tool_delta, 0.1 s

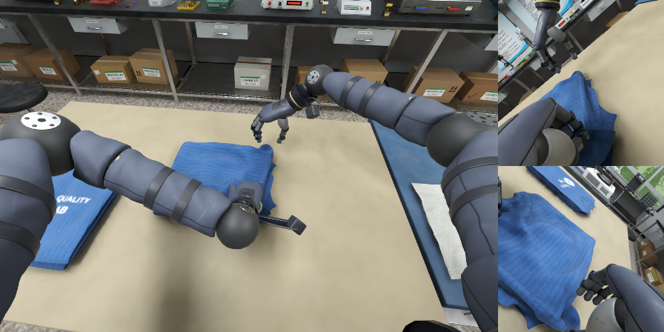R 65 462 520, -4 100 0, -99 -4 11, 48, tips 15 16 125, 21 78 126, 4 78 126, -13 79 122, -28 80 109. L 11 510 298, 2 99 17, -11 17 -98, 0, tips 22 -55 118, 19 -64 127, 5 -46 121, -12 -51 121, -27 -53 109. Base. Head -7 49. Camera 545, 0 75 66, 100 0 0

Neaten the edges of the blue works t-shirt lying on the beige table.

R500500500500500500501t500500500i500500500m500501500r500500500l500500500 L500499500t497490493i501522491m500495501r500497501l500496500 B500500500 E500500
